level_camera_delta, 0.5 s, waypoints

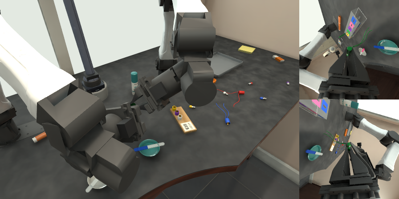R -64 316 360, 48 23 85, -27 -88 39, 9. L -42 319 387, -81 58 -7, 54 69 -48, 13. Camera 447, 0 61 79, 100 0 0

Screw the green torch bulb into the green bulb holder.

R500498501556526600496 L500500500500500500490
